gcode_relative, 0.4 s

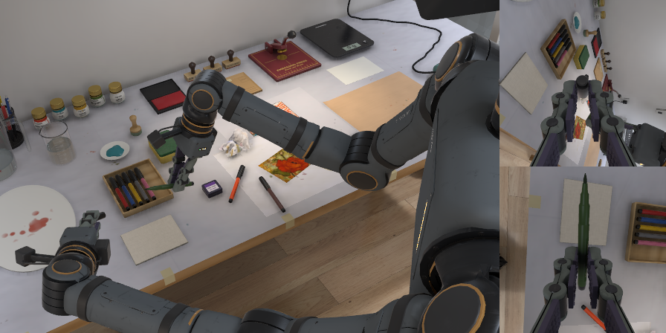R 599 -273 175, 34 14 -93, 74 -65 17, 9. L 691 -88 218, 35 -86 -37, 5 -38 92, 11. Camera 182 518 975, 23 -72 -66, -96 -27 -5

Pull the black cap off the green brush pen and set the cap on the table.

T1 G91 G1 X-36.6 Y-90.5 Z17.4 A-1.8 B5.0 C-4.1 S0.3
T2 G91 G1 X5.3 Y-2.9 Z9.7 A-1.9 B16.9 C11.6 S0.0
